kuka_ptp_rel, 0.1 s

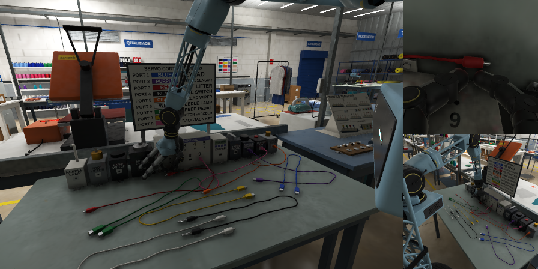R joints 13 66 7 88 -41 13 -42, 837 -120 34, 25 -9 -96, 34 94 0, 4, tips 0 -15 176, 30 124 157, 0 13 178, -30 124 157. Torso joints 713. Camera 196 412 451, 61 -73 -30, -77 -64 -1

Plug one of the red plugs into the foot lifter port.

PTP_REL {A1 -0.55, A2 -0.34, A3 -0.62, A4 0.88, A5 0.01, A6 -0.71, A7 0.55}
GRIP(5.1)
